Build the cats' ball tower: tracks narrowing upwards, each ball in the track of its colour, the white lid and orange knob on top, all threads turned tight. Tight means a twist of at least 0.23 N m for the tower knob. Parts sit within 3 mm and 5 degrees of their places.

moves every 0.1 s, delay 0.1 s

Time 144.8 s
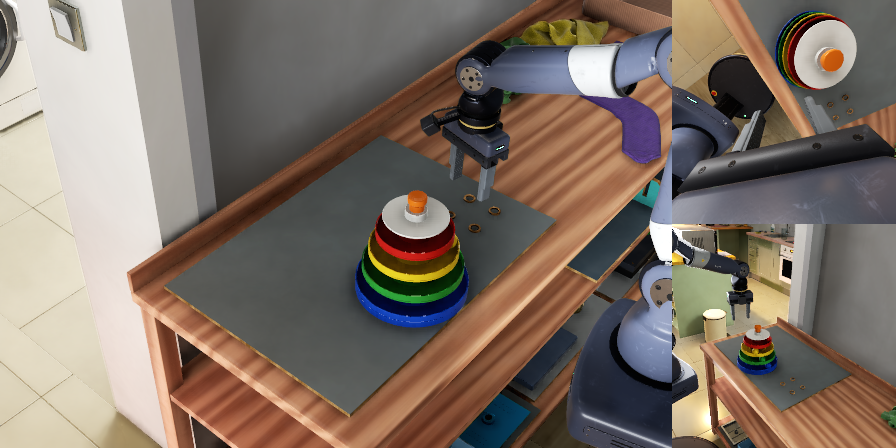C542 R559753550500600500441500581060e621659504

done
